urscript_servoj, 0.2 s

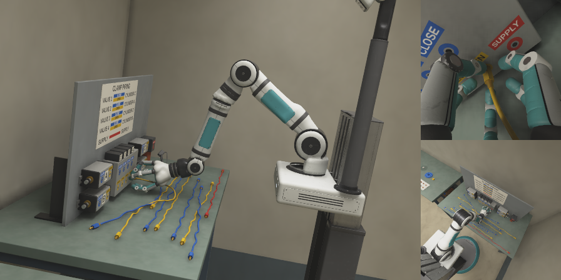R joints 6 46 119 -13 -54 -165, 708 -22 44, 92 8 -38, -39 17 -90, 41, tips 0 -24 144, 29 -10 147, 20 24 146, -18 24 147, -29 -9 146. Torso joints 702. Base. Camera 285 1620 565, 9 -98 -19, -98 -12 15
servoj([0.1036, 0.8102, 2.0845, -0.2214, -0.9349, -2.8802])
rq_move(189)
set_thumb([0.000, -0.024, 0.144])
set_index([0.029, -0.010, 0.147])
set_middle([0.020, 0.024, 0.146])
set_ring([-0.018, 0.024, 0.147])
set_little([-0.029, -0.009, 0.146])
set_torso([0.702])
set_base([0.000, 0.000, 0.0000])

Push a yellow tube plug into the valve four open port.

servoj([0.1084, 0.7963, 2.1137, -0.2267, -0.9557, -2.8778])
rq_move(157)
set_thumb([0.000, -0.045, 0.151])
set_index([0.029, -0.009, 0.146])
set_middle([0.024, 0.033, 0.147])
set_little([-0.029, -0.009, 0.147])
